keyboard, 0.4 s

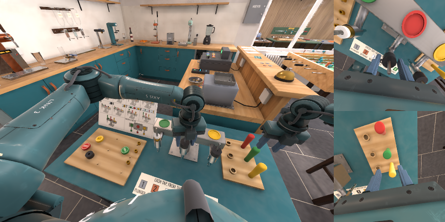R 413 408 254, 0 100 0, 96 0 -29, 46. L 73 385 260, 0 100 -1, 100 0 8, 47. Base. Head 11 40. Camera 593, 0 64 77, 100 0 0

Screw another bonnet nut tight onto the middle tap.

L> q45
